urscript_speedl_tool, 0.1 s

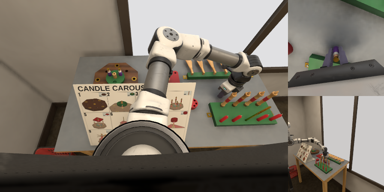R 412 629 372, 0 100 1, 85 -1 53, 18. Base. Head -2 60. Camera 652, 0 87 50, 100 0 0

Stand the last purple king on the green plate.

speedl(in_tool([0.104, -0.058, -0.063, 0.00, 0.00, 0.05]), a=5)
rq_move(255)
set_base([0.000, 0.000, 0.00])
set_head([0.00, 0.00])
